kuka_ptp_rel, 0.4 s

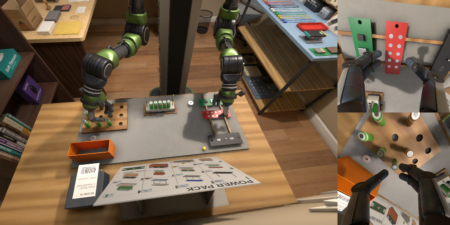R joints 22 5 102 -12 -69 -163, 518 -419 109, 0 0 -100, -78 63 0, 22, tips 0 -20 146, 12 19 147, -12 19 146. L joints -15 -1 103 -10 -63 -163, 507 122 63, -2 -1 -100, 100 0 -2, 52, tips 0 35 146, 12 -34 147, -12 -34 147. Torso joints 693. Base. Camera 900 -199 688, -54 9 -84, 12 99 3

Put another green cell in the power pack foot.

R: PTP_REL {A1 0.00, A2 0.03, A3 -0.12, A4 0.00, A5 0.08, A6 0.02}
R: GRIP(22.3)
L: GRIP(51.8)
